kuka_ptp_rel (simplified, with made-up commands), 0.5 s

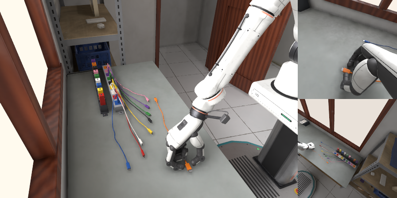R joints -3 34 120 -65 -16 91, 609 123 2, -12 35 -93, 99 -7 -16, 12, tips 24 43 154, 25 90 156, 9 62 106, -14 57 94, -31 56 85. Torso joints 566. Base. Camera 881 494 651, -25 -76 -61, -95 31 0

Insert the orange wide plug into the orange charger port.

PTP_REL {A1 0.04, A2 0.46, A3 -0.12, A4 1.36, A5 -0.16, A6 -1.35}
GRIP(11.8)
